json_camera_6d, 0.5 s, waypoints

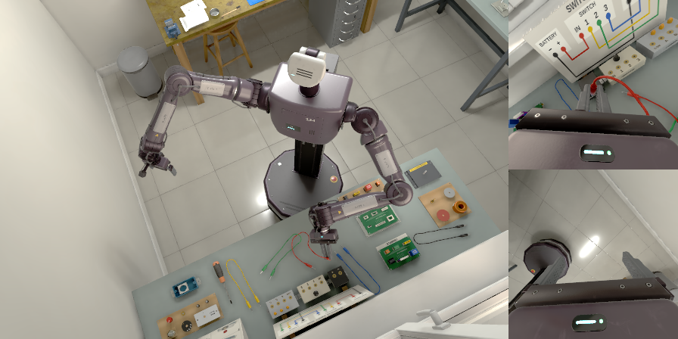R -431 1 1694, 9 38 92, -94 -27 21, 110. L 318 373 1542, 24 94 25, -86 8 50, 11. Base. Camera 1729, -9 -39 -92
{"right": {"position": [-0.431, 0.001, 1.694], "rotation": [-0.331, 0.882, -0.335, -0.939, -0.273, 0.209], "gripper": 0.110}, "left": {"position": [0.318, 0.373, 1.542], "rotation": [-0.452, 0.333, -0.828, -0.860, 0.083, 0.503], "gripper": 0.011}, "base": [0.000, 0.000, 0.000]}

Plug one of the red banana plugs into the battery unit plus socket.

{"right": {"position": [-0.431, 0.001, 1.694], "rotation": [-0.331, 0.882, -0.336, -0.939, -0.273, 0.208], "gripper": 0.110}, "left": {"position": [0.342, 0.423, 1.536], "rotation": [0.141, 0.187, -0.972, -0.915, 0.400, -0.056], "gripper": 0.000}, "base": [0.000, 0.000, 0.000]}
